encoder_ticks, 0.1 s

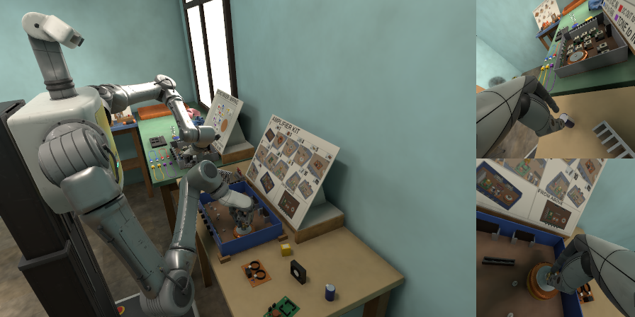R joints 13 20 -48 128 -16 -114 74, 467 -155 69, 0 0 -100, 87 -49 0, 2, tips 16 37 135, 18 60 135, 7 49 67, -11 47 60. L joints 69 62 -97 131 81 -99 -153, 424 319 69, 0 0 -100, 51 -86 0, 6, tips 16 -35 135, 17 -67 135, 7 -47 80, -11 -43 71. Torso joints 730. Base. Camera 214 -849 684, 31 84 -44, 92 -38 -8
2193,2272,1503,3501,1870,749,2895,2,16,37,135,18,60,135,7,49,67,-11,47,60,2828,2752,939,3534,2969,922,307,6,16,-35,135,17,-67,135,7,-47,80,-11,-43,71,730,0,0,2048

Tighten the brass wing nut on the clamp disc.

2150,2136,1581,3438,1721,730,2842,0,21,74,117,24,29,119,7,49,67,-11,46,61,2828,2753,939,3534,2969,923,306,6,16,-34,134,16,-67,135,6,-47,80,-11,-43,71,730,0,0,2048
